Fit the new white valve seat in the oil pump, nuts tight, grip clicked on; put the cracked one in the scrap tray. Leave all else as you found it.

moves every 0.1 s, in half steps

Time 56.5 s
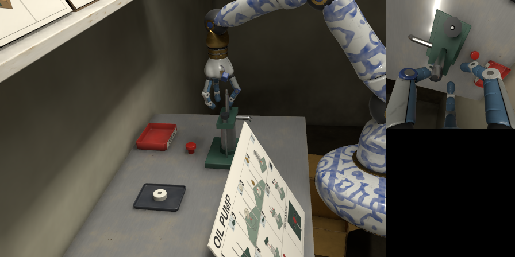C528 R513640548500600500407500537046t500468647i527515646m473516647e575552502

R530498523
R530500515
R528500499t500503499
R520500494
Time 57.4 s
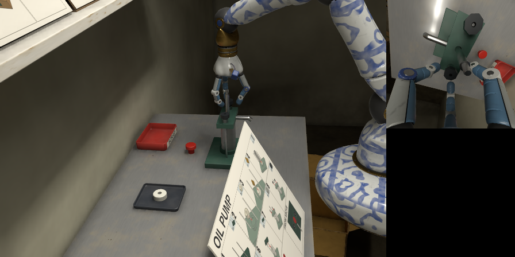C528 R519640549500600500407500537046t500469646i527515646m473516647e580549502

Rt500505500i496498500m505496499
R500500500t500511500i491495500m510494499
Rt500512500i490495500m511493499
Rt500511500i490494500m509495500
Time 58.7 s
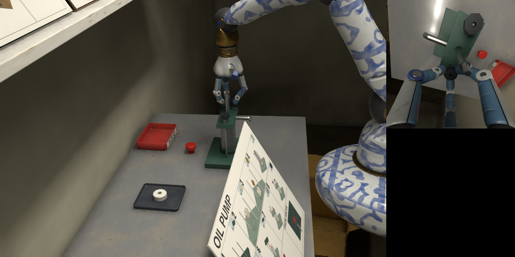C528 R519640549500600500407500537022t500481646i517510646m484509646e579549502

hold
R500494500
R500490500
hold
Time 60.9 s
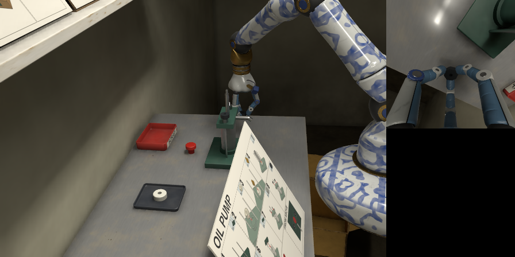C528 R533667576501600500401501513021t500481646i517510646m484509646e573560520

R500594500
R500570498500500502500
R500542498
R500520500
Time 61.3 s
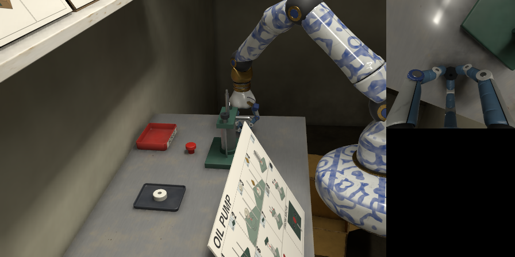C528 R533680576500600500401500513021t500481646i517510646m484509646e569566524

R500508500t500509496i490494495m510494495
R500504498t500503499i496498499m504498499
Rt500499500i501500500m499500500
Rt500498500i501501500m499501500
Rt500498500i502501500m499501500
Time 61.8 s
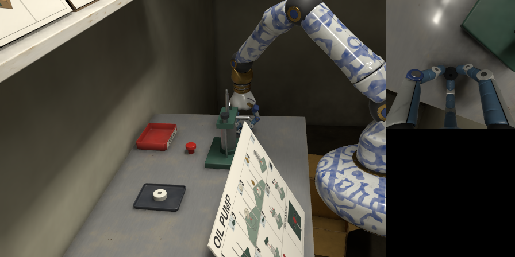C528 R533681576500600500401500513025t500480646i518511646m483510646e569566525

R500502500t500498500i502501500m498501500
Rt500494500i505503500m495503500
Rt500491500i506503500m493504500
Rt500491500i506503500m492505500
Rt500493500i505502500m493504500
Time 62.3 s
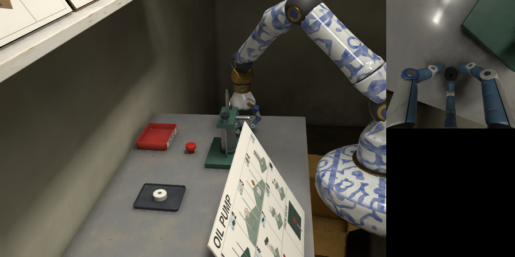C528 R533681576500600500401500513038t500472646i523513646m477513646e568566525

R500494500t500495501i504502501m495503501
R500472500i502501501
R500446500t500504499i494497498m506497498
R500418498t500501500i499500500m501500500
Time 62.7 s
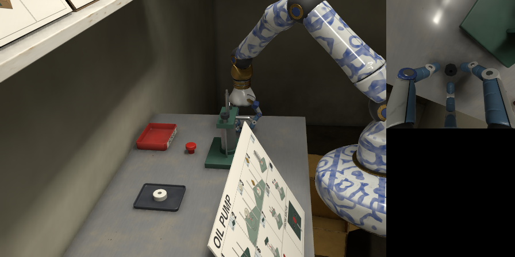C528 R532676576500600500401500513045t500468646i526515647m473515646e570564523

R500402496t500501500i498499500m502499500
R495396490t500505499i494497498m505497498
R488396483500502500500t500502500i501500500m501500500
R479400472t500503499i496498499m504498499
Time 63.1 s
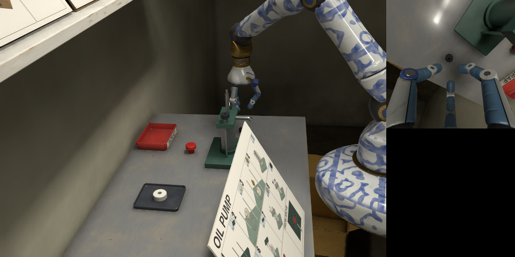C528 R531655574499600500401499513035t500473646i521512645m478513645e577555516

R472406462500504498500t500499501i504502502m498501502
R465414451498506498500
R460420442498508498500
R458428436498506500500i501501500
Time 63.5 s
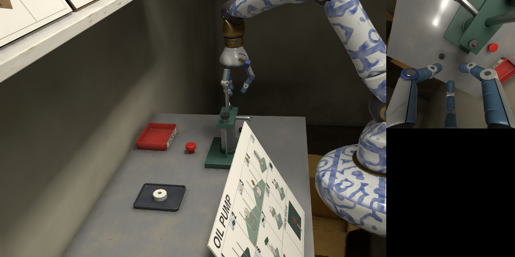C528 R524636564500600500402500517039t500472647i524514647m476514647e580551509

R456432434500506500500
R454434434500508500500
R457436428498508500500
R468448419498508500500
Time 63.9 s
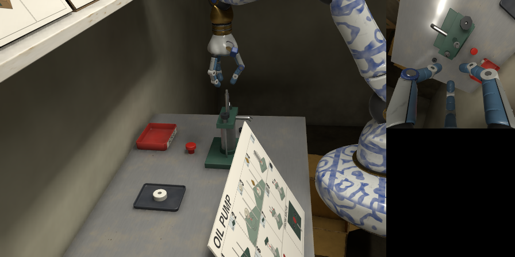C528 R515622550500600501403499523040t500472647i524514647m476514647e581549502

R483464411498508498500
R501490405500508498500
R512518414500508500500
R514552438
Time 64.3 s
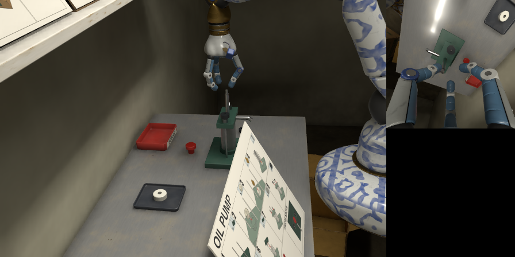C528 R514619531500600501404500529040t500472647i524514647m476514647e586545495

R509574467498502500500e499500486
R503576486
R502556496
R500528502
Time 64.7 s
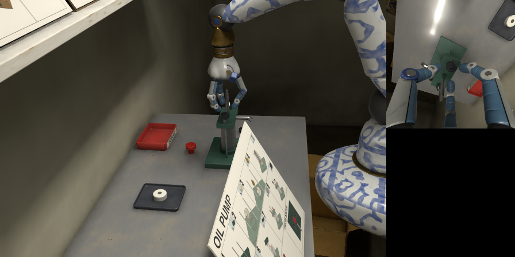C528 R515634527500600500404500529040t500472647i524514647m476514647e585545493

R500508502
hold
hold
R498504500
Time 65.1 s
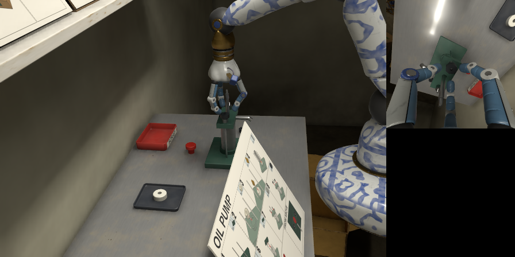C528 R515635527500600500404500529040t500472647i524514647m476514647e584546493

R496512502
R496520502
R498524500t500503500i498498500m503498500
R500520500t500508500i493496500m508495500
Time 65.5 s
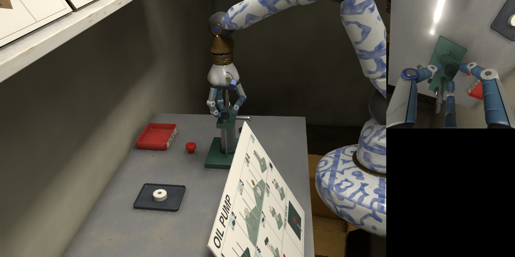C528 R514639527500600500404500529039t500473647i524514647m477514647e583546494

R500514500t500505500i497498500m503498500
R500508500t500507498i491495497m509495496
Rt500502500i498499500m503499500
Rt500499500i496498500m504498500
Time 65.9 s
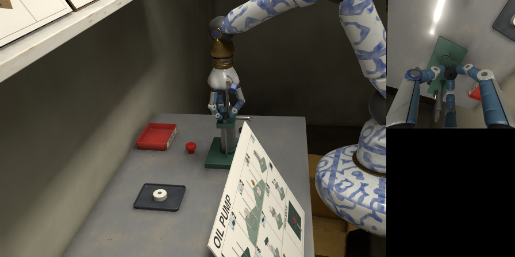C528 R514641527500600500404500529025t500479646i518510646m483510646e582547494

Rt500503499i497498499m504498499
Rt500513494i485491492m515491491
Rt500517492i481489488m519489487
Rt500515493i482490489m518490488
Ri482490489m519490488
Rt500515493
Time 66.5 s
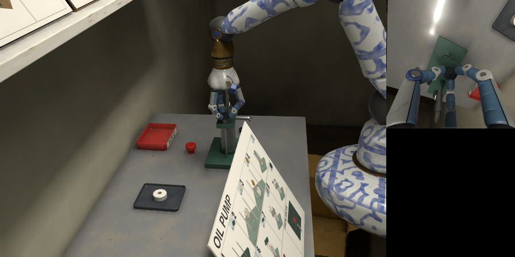C528 R514641527500600500404500529021t500480645i516509645m484509645e582547494

Ri481490489m520489488
hold
hold
hold
R500496500500466500500
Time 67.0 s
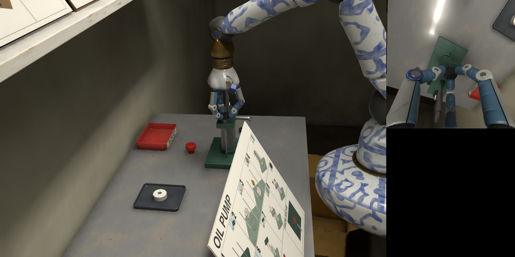C528 R514641527500600500404500527021t500481645i516509645m484509645e582547494

R500496500500432500500
R500498500500418500500t500517491i479490487m521488486
R500498500500416500500t500519490i477488485m524487484
R500496502500416500500t500521489i475487483m526486482
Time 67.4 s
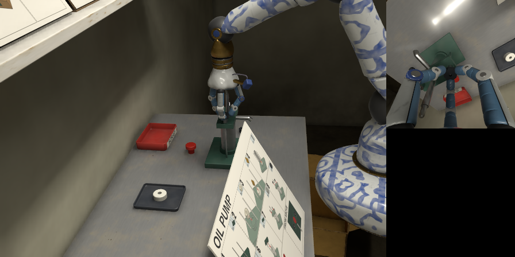C528 R514641527500600500405500468021t500481645i515509645m484509645e583547496

R500496502500416502500t500520489
R500496500500418502500
R500496500502424500500t500515493i480490489m520488488
R500496500502450500500t500505498i493497497m507496497
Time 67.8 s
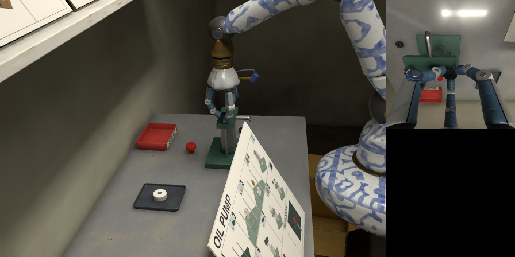C528 R514641527500600500437501423021t500481645i516509645m485509645e584547498

Rt500499500i501500500m499500500
Rt500499500i501500500
Rt500498500i501500500m499501500
R500500500i501501499m499501499
Rt500497499i502501499m497502499
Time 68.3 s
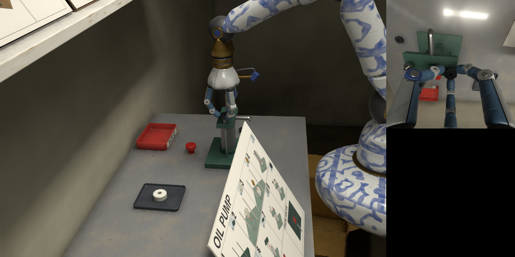C528 R514640527500600500439500420027t500478646i518510646m482511646e584546498

Ri502501499
Rt500499500m498501500
Rt500499501i502502501m498501501
R500500500500502500500t500495501i505503501m495503501
R500498500500514500500t500493501i506504501m494503501
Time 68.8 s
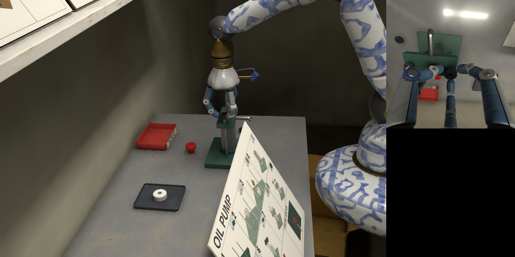C528 R514640527500600500439500421033t500475646i521512646m479513646e584546498

R500496500498532500500
R500496500498548500500i504502501m497502501
R500500500500558500500
R500500500500564500500
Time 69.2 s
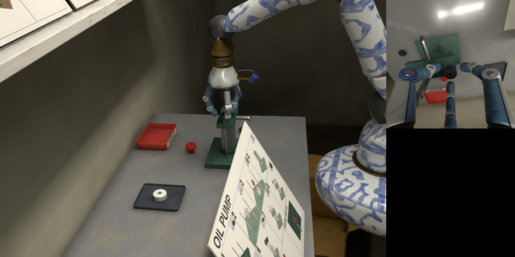C528 R514640527500600500417500444045t500469646i526515646m474515647e584546497

R500500502500560500500m499500500
R500500502500538500500
R500500500
R500498498500502500500
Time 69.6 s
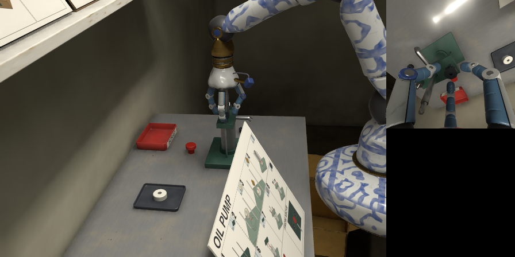C528 R514640527500600500405500470046t500469646i527515647m473515647e583546496

hold
R500500500
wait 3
R500502500
hold
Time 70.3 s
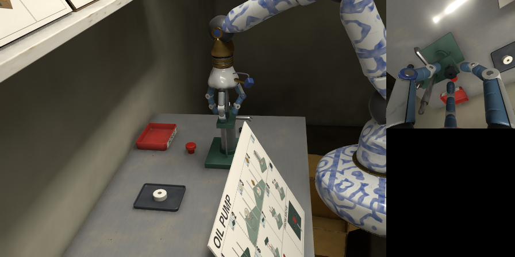C528 R514640527500600500405500470046t500469646i527515647m473516647e583546496

hold
hold
R487498493
R475498490
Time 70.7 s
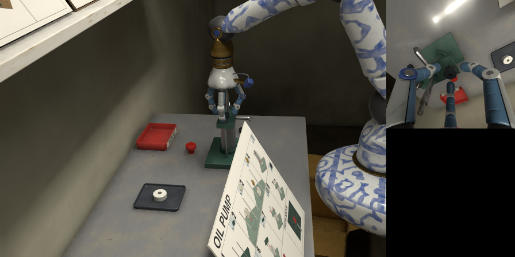C528 R513640527500600500405500470046t500469646i527515647m473515647e582547496

R470500503
R471500517
R467500517
R464500505t500506499
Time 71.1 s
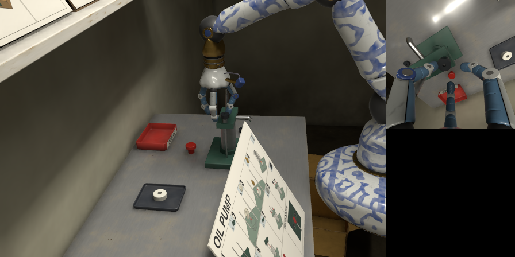C528 R508640529500600500405500470049t500464648i527515647m473515647e577550498

R465500491t500507499
R468500477t500508498
R479500468t500507498
R495500464
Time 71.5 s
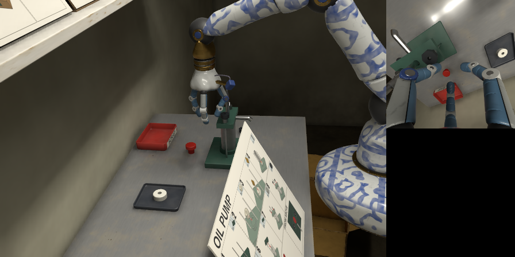C528 R501640525500600500405500469044t500472646i527515647m473516647e573552497

R509498469t500499501
R520498474t500497501
R529500483
R533500493t500498500
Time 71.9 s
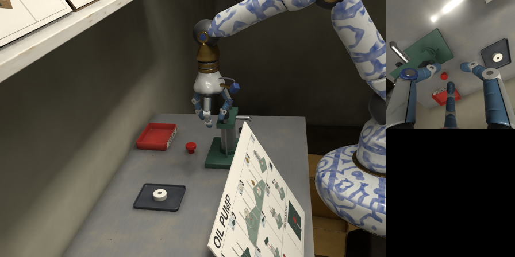C528 R505640520500600501405500470045t500470646i527515647m473515647e577549495

R533500507
R528498519
R519498532
R508500539t500498501
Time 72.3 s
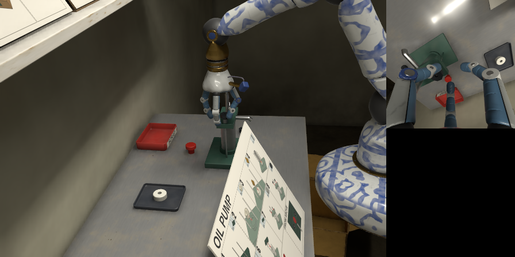C528 R511640522500600500405500470046t500469646i527515647m473516647e581547495

R492500539t500499501
R477502532t500502500
R468500519e468518505
R462500506t500505498e468518499
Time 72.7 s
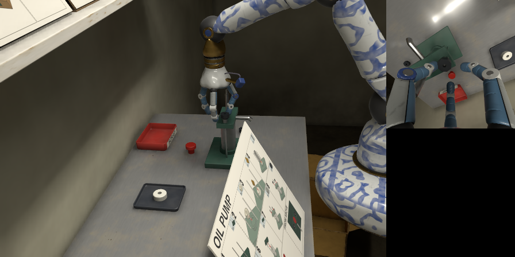C528 R508640529500600500405500470049t500464648i527515647m473515647e577550498

R463500491t500507498
R468500479t500508498
R479500468t500507498
R492500463t500504499
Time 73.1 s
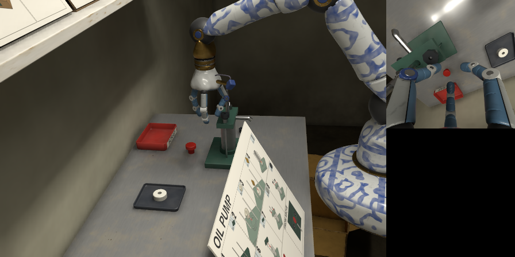C528 R501640525500600500405500469045t500471646i527515647m473516647e573552497

R507498467t500499500
R518498474t500498501
R529500483t500497501
R534500495
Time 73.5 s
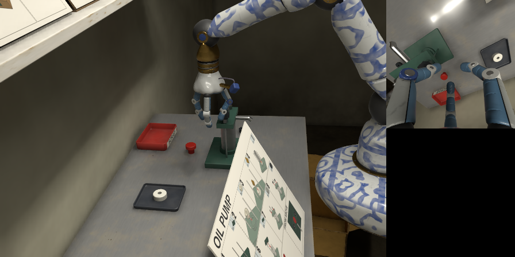C528 R505640520500600501405500470045t500470646i527515647m473515647e577549494

R533500509
R528498519
R519500530
R508500537t500497501
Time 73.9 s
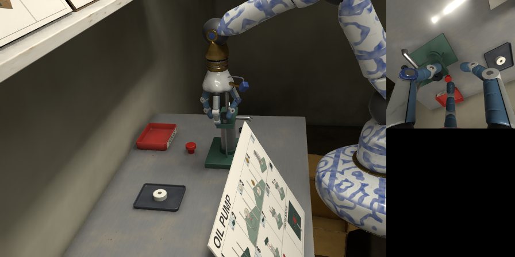C528 R511640522500600500405500470046t500470646i527515647m473515647e581547494

R492500541
R477500532
R468500519
R462500506t500505499
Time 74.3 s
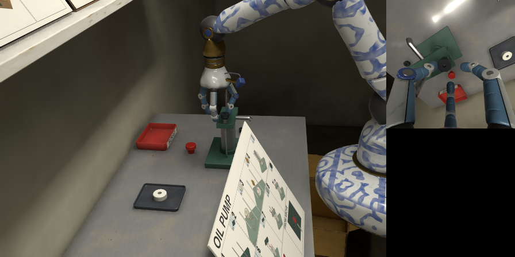C528 R508640529500600500405500470049t500464648i527515647m473515647e577550497

R463500491t500507498
R468500479t500508498
R479500468t500507498
R492500463t500504499
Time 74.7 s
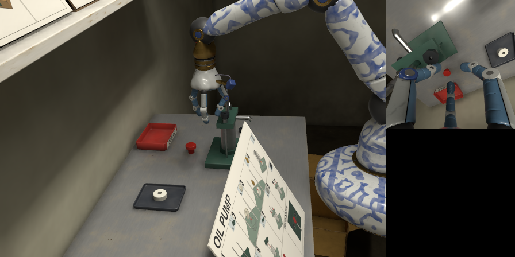C528 R501640525500600500405500469044t500471646i527515647m473516647e573552497

R507498467t500499500
R517500472t500498501
R527500483t500497501
R534498495
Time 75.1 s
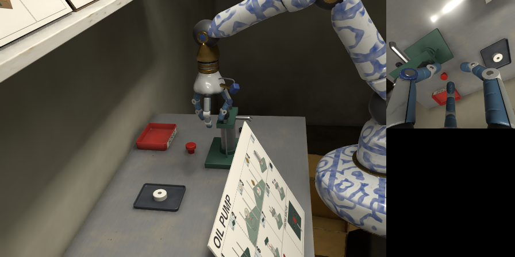C528 R504640520500600501405500470045t500470646i527515647m473515647e577549494

R533498509
R530500519
R519500530
R508500537t500497501
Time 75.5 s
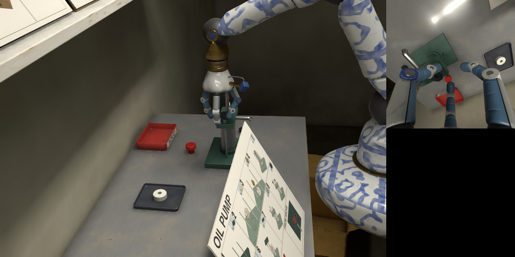C528 R511640522500600500405500470046t500470646i527515647m473516647e581547495

R490500539t500498500
R477502532
R468500519t500503499
R463500508t500506499
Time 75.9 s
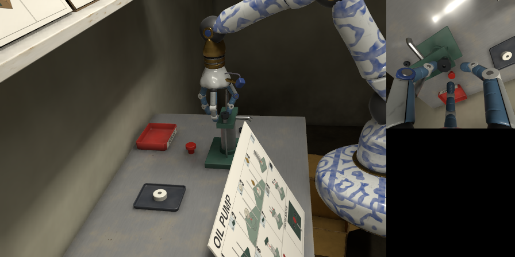C528 R508640528500600500405500470050t500463648i527515647m473515647e577550497

R463500491t500507499
R468500479t500508499
R479500468t500508498
R492500463
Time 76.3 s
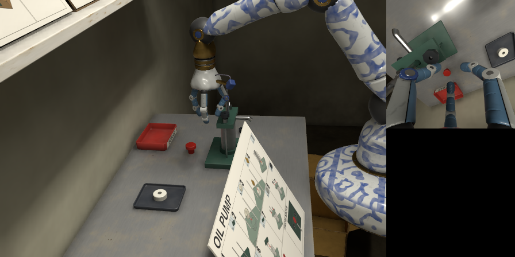C528 R501640525500600500405500469044t500471646i527515647m473516647e573552497

R507498465t500501500
R517500472t500498501
R529500483t500497501
R534498495
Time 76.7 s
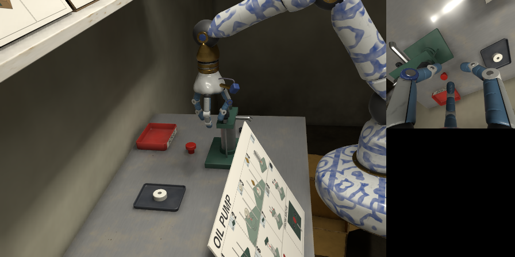C528 R505640520500600501405500470045t500471647i527515647m473516647e577549494

R533498509t500498500
R528500519
R519500530
R512500537t500497501
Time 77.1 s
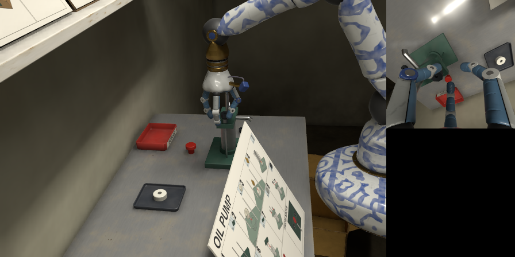C528 R511640522500600500405500470046t500470646i527515647m473515647e581547495

R513500535t500498501
R520502522
R517500508t500501500
R508498503
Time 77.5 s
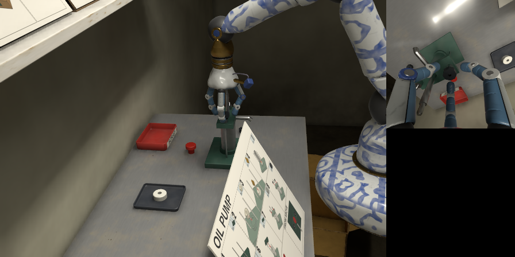C528 R514640527499600500405500470047t500468647i527515647m473515647e583547496

Rt500501499
hold
R498500500
R485498495
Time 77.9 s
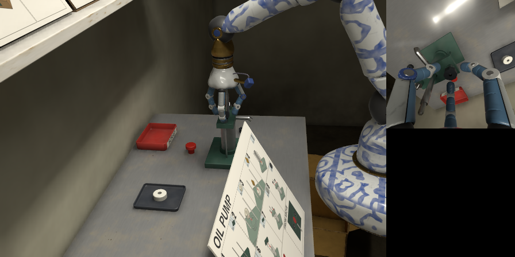C528 R514640527500600500405500470046t500469646i527515647m473515647e583547496

R473496493
R470496503
R473498515
R469500515t500504500
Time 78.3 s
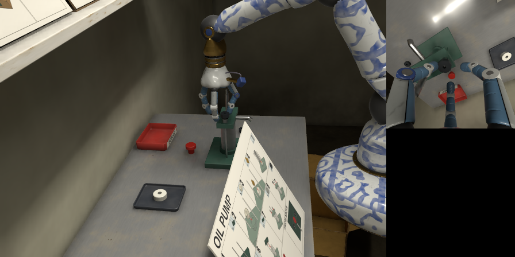C528 R508640528500600500405500470049t500464647i527515647m473515647e579549497

R464500505t500506499
R463500491t500507499
R468500479t500508498
R481500468t500507498
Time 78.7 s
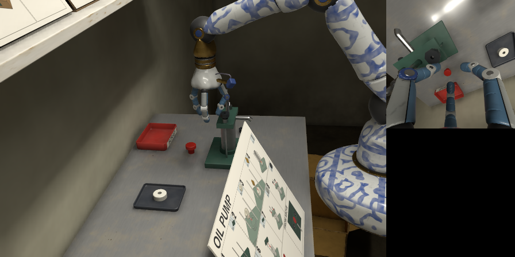C528 R501640526500600500405500470045t500471646i527515647m473515647e574552498

R495500464t500504499
R507498467t500499501
R518500474t500497501
R529500483
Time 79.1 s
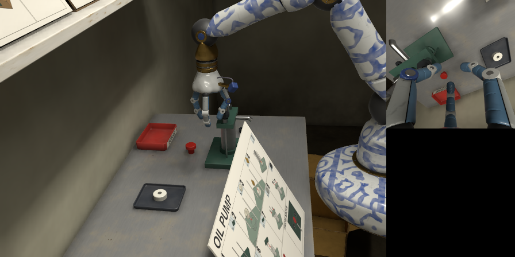C528 R504640520500600501405500470045t500470647i527515647m473515647e576550495

R536498495
R533498507
R528500519
R519500532t500497501
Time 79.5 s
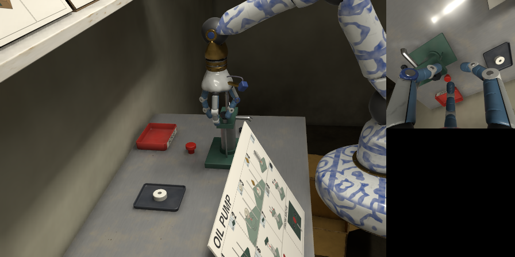C528 R510640521499600500405500470045t500471646i527515647m473515647e581547494

R508500539t500496501
R492500539
R477502532
R467502517t500504499
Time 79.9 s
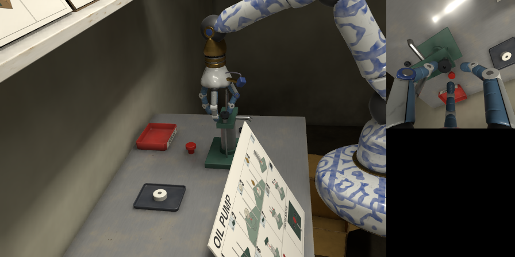C528 R508640528500600500405500470049t500464648i527515647m473515647e579549497

R464500505
R463500491t500507499e471514495
R468500479t500508498
R479500468t500508498
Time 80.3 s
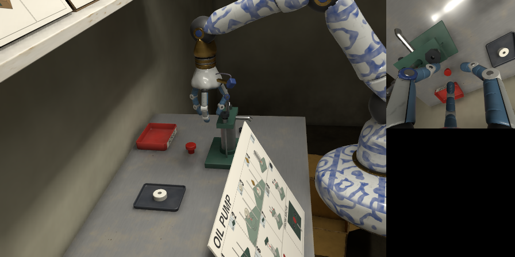C528 R502640526500600500405500470045t500470646i527515647m473515647e574552497

R492500463
R507498467t500499500
R518500474
R529500483t500497501
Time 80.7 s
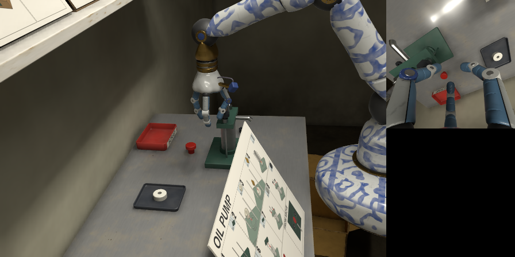C528 R504640520500600500405500470045t500471646i527515647m473515647e575550494

R533498493
R533498509
R528500521
R519500530
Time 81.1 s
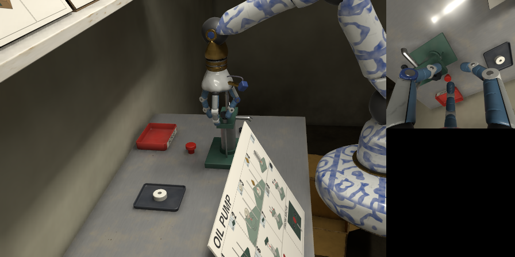C528 R510640521499600500405500470045t500471646i527515647m473515647e581547494

R508500537t500497501
R492500539
R477502532
R468500519t500504499
